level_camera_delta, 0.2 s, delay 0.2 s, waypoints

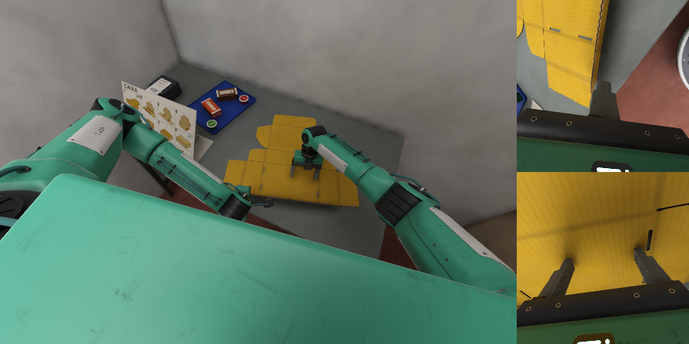R 196 800 434, -4 96 -27, 99 0 -14, 89. L -48 734 298, 8 88 48, -12 48 -87, 0. Base. Camera 817, 0 87 49, 100 0 0

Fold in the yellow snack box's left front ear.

R501514494499500501499 L502529511499500500501 B500499500
